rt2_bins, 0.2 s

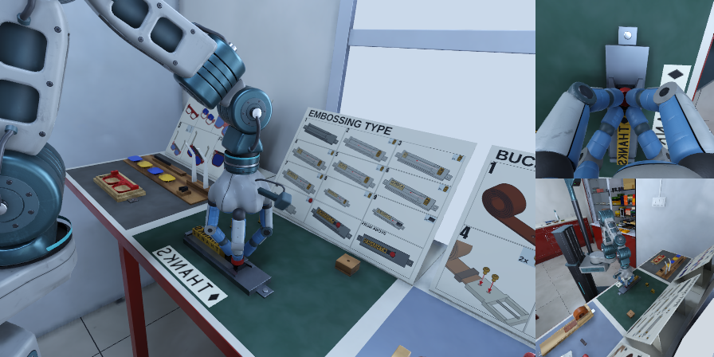R 360 -334 56, 0 0 -100, -4 100 0, 11, tips 0 -15 158, 15 0 157, 0 15 157, -15 0 157. Base. Camera -135 -365 401, 93 -3 -38, 0 -100 7

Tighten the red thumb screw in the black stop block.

0 128 128 125 128 128 121 236 128 128 128 128 128 128 128 128 128 128 128 128 128 128 128
